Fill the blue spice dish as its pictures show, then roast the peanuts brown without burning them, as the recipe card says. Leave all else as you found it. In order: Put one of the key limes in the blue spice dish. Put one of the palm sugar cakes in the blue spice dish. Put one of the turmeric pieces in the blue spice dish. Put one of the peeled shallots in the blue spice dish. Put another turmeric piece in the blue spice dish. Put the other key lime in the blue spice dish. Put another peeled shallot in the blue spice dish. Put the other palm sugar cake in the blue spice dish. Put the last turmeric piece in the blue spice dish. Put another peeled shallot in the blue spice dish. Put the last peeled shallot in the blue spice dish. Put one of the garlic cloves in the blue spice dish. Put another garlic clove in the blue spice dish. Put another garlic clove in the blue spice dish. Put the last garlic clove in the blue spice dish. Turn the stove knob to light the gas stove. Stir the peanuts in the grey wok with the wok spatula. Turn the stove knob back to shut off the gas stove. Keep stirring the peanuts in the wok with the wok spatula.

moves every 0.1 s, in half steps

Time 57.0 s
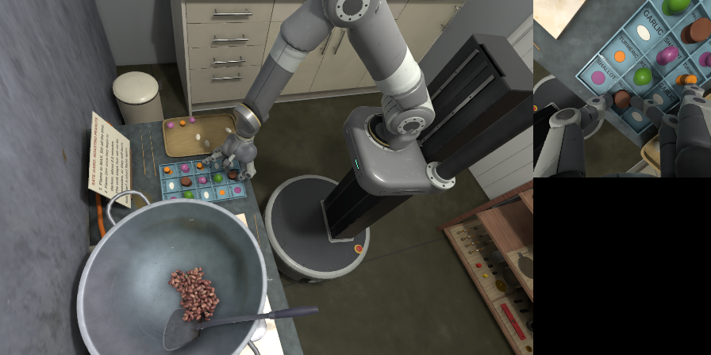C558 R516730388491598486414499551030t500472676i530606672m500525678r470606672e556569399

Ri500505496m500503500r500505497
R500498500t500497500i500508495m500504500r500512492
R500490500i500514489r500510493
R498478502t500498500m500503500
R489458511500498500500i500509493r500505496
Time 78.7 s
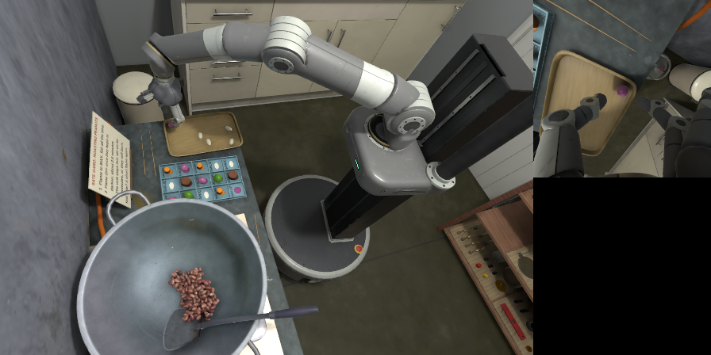C558 R452722436499600501436499577052t500461676i530626656m500537678r470620661e535608403

R494504498500510500500
R500500500
hold
Rt500502500m500499500r500501498
R506518500t500505500m500495500
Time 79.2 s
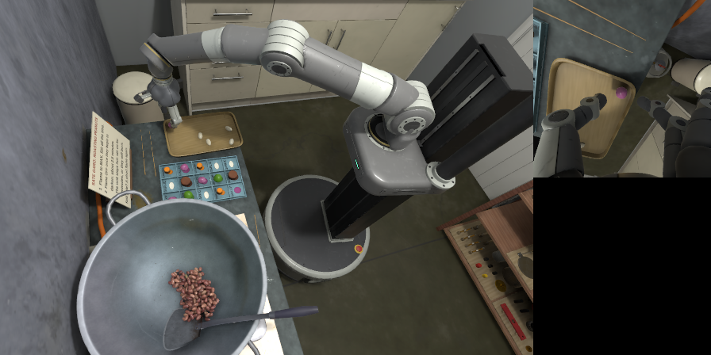C558 R452722436499600501440499580052t500461676i530625657m500537678r470623659e534609403

R514542497
R514544495t500505500m500495500
R510524493t500505500m500495500
R506512494t500505500m500495500
R505512492t500505500m500495500
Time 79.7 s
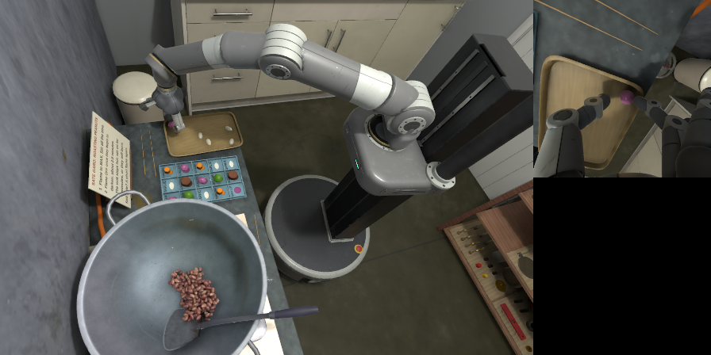C558 R455730435499600501440499580037t500468676i530625657m500529678r470619662e534611402

R506512494t500505500m500495500
R502508498t500505500m500496500
R498504502t500505500m500496500
R496500504t500505500m500496500
Rt500505500m500496500
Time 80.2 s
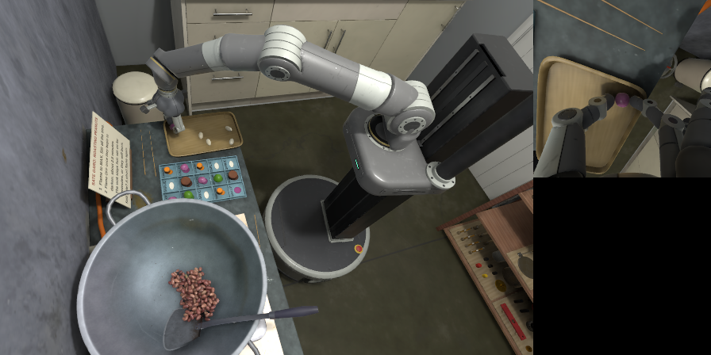C558 R455732434499600501439499580024t500475676i530625657m500523678r470619662e534612402

R500500502t500505500m500496500
Rt500502500m500499500
Rt500502499i500499501m500496499r500505496
Rt500504498i500495505m500493497r500501500
Ri500491507r500497503
